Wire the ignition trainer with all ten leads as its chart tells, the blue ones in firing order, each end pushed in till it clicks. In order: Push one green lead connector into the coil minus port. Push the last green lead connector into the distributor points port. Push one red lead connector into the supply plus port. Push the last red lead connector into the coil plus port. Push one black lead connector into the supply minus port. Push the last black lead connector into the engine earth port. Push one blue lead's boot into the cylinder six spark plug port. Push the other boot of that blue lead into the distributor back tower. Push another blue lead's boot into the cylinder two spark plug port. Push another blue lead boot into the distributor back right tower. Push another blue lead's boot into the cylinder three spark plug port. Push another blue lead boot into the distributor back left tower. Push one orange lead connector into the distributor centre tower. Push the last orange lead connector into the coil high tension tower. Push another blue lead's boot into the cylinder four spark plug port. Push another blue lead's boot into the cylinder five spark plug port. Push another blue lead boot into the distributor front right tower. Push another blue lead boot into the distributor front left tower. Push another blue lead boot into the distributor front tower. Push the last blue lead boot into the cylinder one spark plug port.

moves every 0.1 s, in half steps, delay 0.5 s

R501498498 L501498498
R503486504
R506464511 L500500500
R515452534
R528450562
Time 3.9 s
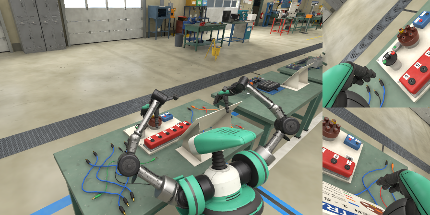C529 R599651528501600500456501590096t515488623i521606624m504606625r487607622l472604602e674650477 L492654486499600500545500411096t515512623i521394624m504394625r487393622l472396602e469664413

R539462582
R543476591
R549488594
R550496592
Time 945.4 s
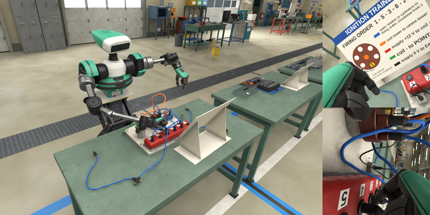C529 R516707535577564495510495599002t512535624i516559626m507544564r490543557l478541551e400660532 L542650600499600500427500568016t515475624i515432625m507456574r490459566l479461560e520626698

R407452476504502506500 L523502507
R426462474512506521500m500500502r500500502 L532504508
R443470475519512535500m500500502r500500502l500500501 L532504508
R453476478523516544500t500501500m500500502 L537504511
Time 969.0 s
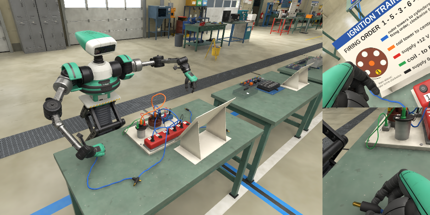C529 R403721496460577551579500562002t517536624i516561625m507545563r490543556l479542551e348653504 L558654592500600500426500568016t515475624i515432625m507456574r490459566l479461560e498627678

R569420513485492480500
R572430516480490473500
R573442519476490467500t502517494i503483494
R572452521475490464500e504478497
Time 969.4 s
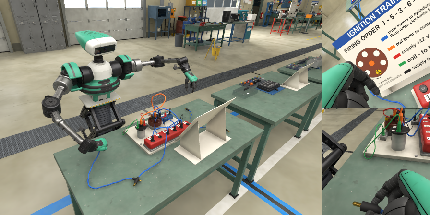C529 R410708497462578550578499562002t517536624i516561625m507545563r490543556l479542551e348646502 L558654592500600500426500568016t515475624i515432625m507456574r490459566l479461560e498627678

R569464522474488461500t501521492i503480492e501482498
R566472524472488460500t501524490i504477490e496486498
R562480527472488460500t501528487i505473487
R559486530472488460500t501531485i506470485
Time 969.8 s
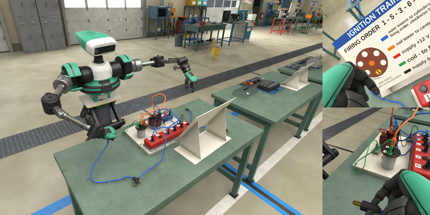C529 R426693499474590535573494568002t518535624i516561625m507545562r490543556l479542551e350641501 L558654592500600500426500568016t515475624i515432625m507456574r490459566l479461560e498627678

R558492532470486460500t502533483i507468483
R555496533470486460500
R554498535471488458500
R554504535471488458500i507467482
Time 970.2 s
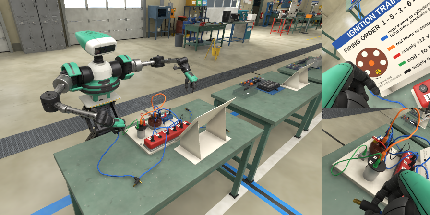C529 R441687503499599514564490576002t519536624i516560625m507545562r490543556l479542551e350638501 L558654592500600500426500568016t515475624i515432625m507456574r490459566l479461560e498627678

R554508536470486460500e499514502
R553510538472486460500e505514503
R555510539472488460500t499532483
R557514543472488460500
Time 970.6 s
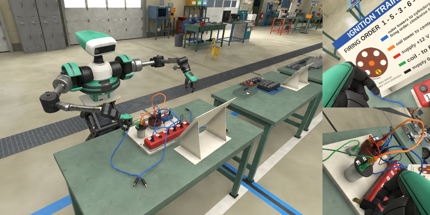C529 R455686509528596494553490584001t521537624i516560625m507545562r490543556l479542551e349640501 L558654592500600500426500568016t515475624i515432625m507456574r490459566l479461560e498627678

R566518547477490465500
R577522547481492474500t498531484e557524511
R590528538488494483500e580520518
R597532528
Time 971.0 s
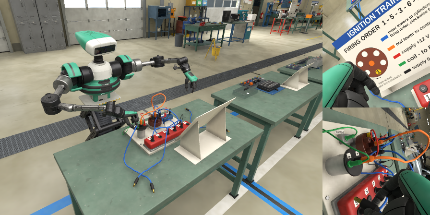C529 R468687516555581479542495591001t521537623i516560625m507545562r490543556l479542551e351643502 L558654592500600500426500568016t515475624i515432625m507456574r490459566l479461560e498627678

R592530512
R577526496
R554520488500502500500t497531484
R535514488
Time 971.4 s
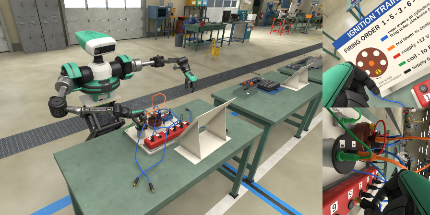C529 R485691525571565473535500594001t521537623i516560625m507545562r490543556l479542551e362649504 L558654592500600500426500568016t515475624i515432625m507456574r490459566l479461560e498627678

R516508490
Rt498527487i505472487
Rt497520492i503480492m500501499r499500499l500500499
R501500498t497515495i503484495
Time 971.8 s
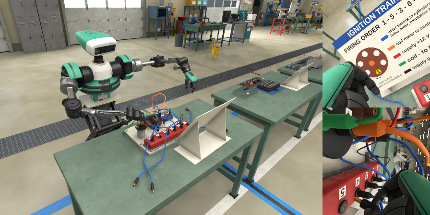C529 R502697526572564473535500594001t521537623i516560625m507545562r490543556l479542551e378654511 L558654592500600500426500568016t515475624i515432625m507456574r490459566l479461560e498627678

R501500498
Rm500499501
hold
hold
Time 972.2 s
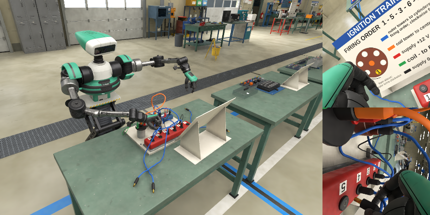C529 R504698525572564473535500594001t521537623i515561625m507545562r490543556l478542551e380655513 L558654592500600500426500568016t515475624i515432625m507456574r490459566l479461560e498627678

hold
hold
hold
hold
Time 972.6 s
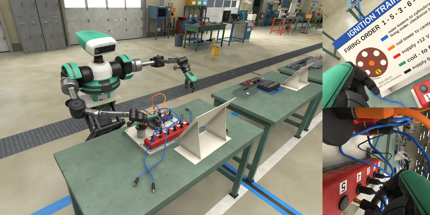C529 R504698525572564473536500593002t520537624i516561625m507545562r489543555l478542550e380655513 L558654592500600500426500568016t515475624i515432625m507456574r490459566l479461560e498627678

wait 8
R499498497
hold
hold
hold
hold
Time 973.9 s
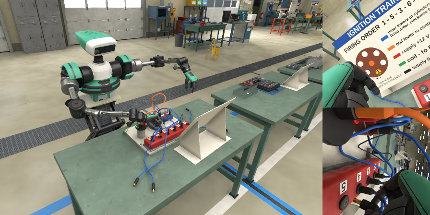C529 R504698525572564473536500593002t520537624i516562625m507545563r489543555l478542550e380655513 L558654592500600500426500568016t515475624i515432625m507456574r490459566l479461560e498627678

hold
R501502498t497513495i502485495r500500501l500500501
R500506496497500501500t497511496i501487496
R499508493t497509497i501489497
R499508493497500501500t497508497i501490497
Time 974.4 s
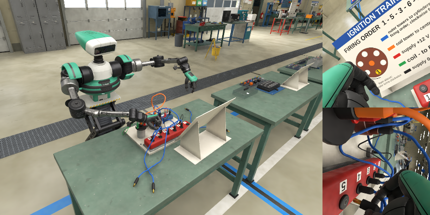C529 R504698525572564473536500593002t519537624i516562625m507545563r489543555l478542550e380654513 L558654592500600500426500568016t515475624i515432625m507456574r490459566l479461560e498627678

R501508494497500501500t498507498
R500508496t498507498i502491497
R500510496
R499508497t498507498m500500501
R501508498i501492498
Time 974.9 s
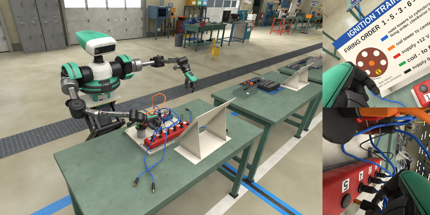C529 R504699524571564472536501593002t518537624i515562626m507545563r490543556l478542551e381655513 L558654592500600500426500568016t515475624i515432625m507456574r490459566l479461560e498627678

R499508497r500500501l501499501
R498506499m500500501
R497506501t500508498i501490498
R498506504t501509497i502489497
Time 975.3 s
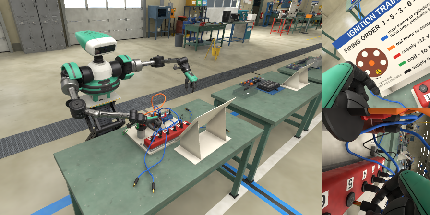C529 R504701523571564471536502593003t517536624i516562625m507545563r490543556l478542551e381656514 L558654592500600500426500568016t515475624i515432625m507456574r490459566l479461560e498627678

R496506503t501511496i502487496m500500499r500500499l500501499
R496506503t501513496i502485495
R499508502t502514496i503484495
R499510502t502515495i503483494
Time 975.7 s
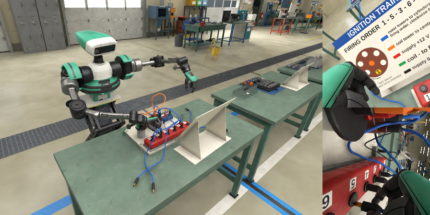C529 R504702523571564471536502593003t515536624i515562626m507545564r490543557l478541552e381656514 L558654592500600500426500568016t515475624i515432625m507456574r490459566l479461560e498627678

R500512500499500502500
R500514500
R501500498500500500500
hold
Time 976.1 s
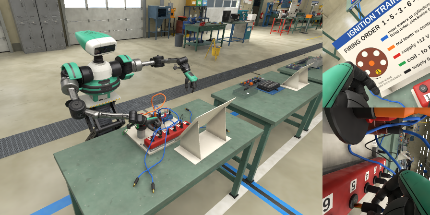C529 R503702524571564471536503593002t515536624i515562626m507545563r490543556l478542551e380656513 L558654592500600500426500568016t515475624i515432625m507456574r490459566l479461560e498627678

R501502498
hold
hold
hold
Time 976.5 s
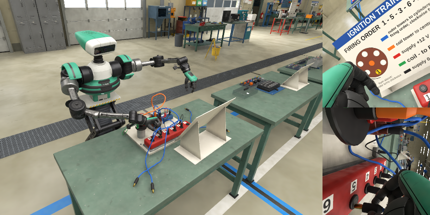C529 R503702524571563471536503593002t513537624i515562626m507545563r490543556l478542551e380656513 L558654592500600500426500568016t515475624i515432625m507456574r490459566l479461560e498627678

R500496500501500503500
R499490502t502514495i503484495
R499490502t501512496i502487496
Rt500507498i501491498
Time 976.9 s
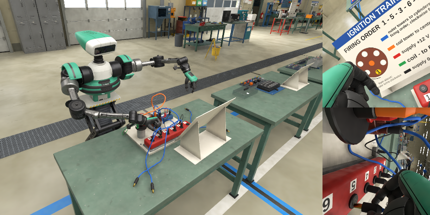C529 R504702524572563471536503593002t515537624i515562626m507545563r490543556l478542551e380656513 L558654592500600500426500568016t515475624i515432625m507456574r490459566l479461560e498627678

R500496500t500506498i501492498m500500501l501499501
Ri501492498m500500502r500500501
Rr500499502
Rl501500501
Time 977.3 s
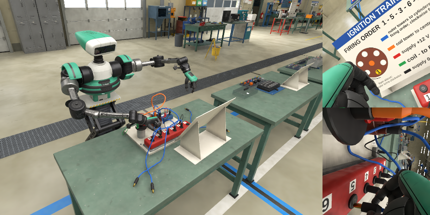C529 R503701524571564471536503593002t516537624i516562626m507545563r490543556l478542551e380656513 L558654592500600500426500568016t515475624i515432625m507456574r490459566l479461560e498627678

hold
hold
R500500500
R499502502503500499500
